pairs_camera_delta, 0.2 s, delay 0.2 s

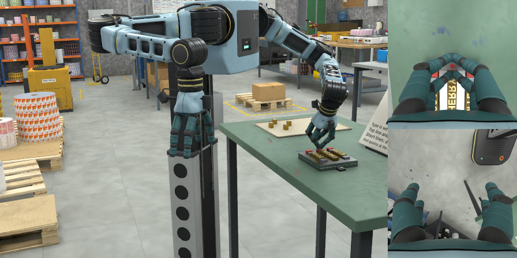R -2 38 1043, 4 97 25, 46 -24 85, 112, tips 19 -66 131, 19 66 131, -19 66 131, -19 -66 131. L 444 47 1543, -7 78 62, 97 -11 24, 0, tips 19 5 131, 19 -7 131, -19 -5 131, -19 7 131. Base. Camera 1369, -4 -97 -25

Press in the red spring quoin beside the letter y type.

R: position x=+0 y=+0 z=+0 rotation rx=-0.1 ry=+0.0 rz=+0.0 thumb thumb_x=+0 thumb_y=+0 thumb_z=+0 index index_x=+0 index_y=+0 index_z=+0 middle middle_x=+0 middle_y=+0 middle_z=+0 ring ring_x=+0 ring_y=+0 ring_z=+0 | L: position x=+0 y=+10 z=+5 rotation rx=+0.1 ry=+0.0 rz=+0.1 thumb thumb_x=+0 thumb_y=-3 thumb_z=-1 index index_x=+0 index_y=+6 index_z=-2 middle middle_x=+0 middle_y=+3 middle_z=-2 ring ring_x=+0 ring_y=-4 ring_z=-1 | base forward=+0 left=+0 turn_left=+0.0
